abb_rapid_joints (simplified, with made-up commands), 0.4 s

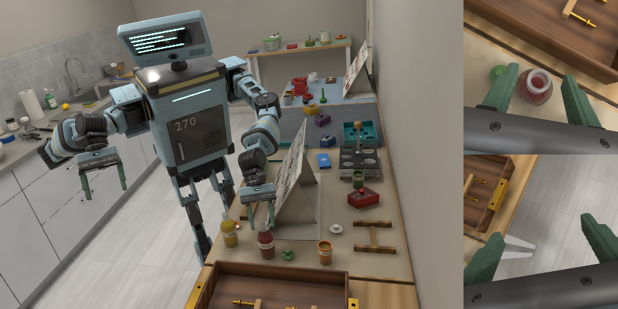R joints 84 70 -50 109 -116 87 42, 518 -438 1199, 63 -13 -77, -19 -98 1, 90. L joints 93 -1 -99 47 -114 41 36, 694 -51 988, 62 -29 -73, -43 -90 0, 51. Torso joints 505. Base. Camera 1475 -412 1682, -83 33 -45, 44 88 -17
T_ROB_R: MoveAbsJ [84.1,70.2,-49.6,109.5,-116.4,87.1,42.5], v10, fine, tool0;
T_ROB_R: g_MoveTo 89.9;
T_ROB_L: MoveAbsJ [93.5,-0.8,-99.1,47.5,-113.8,40.6,36.3], v10, fine, tool0;
T_ROB_L: g_MoveTo 51.0;
Set_torso [504.8];
Set_base [0.0,0.0,0.0];

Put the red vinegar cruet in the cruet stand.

T_ROB_L: MoveAbsJ [93.5,-0.8,-99.0,47.4,-113.7,40.5,36.1], v10, fine, tool0;
T_ROB_L: g_MoveTo 16.0;
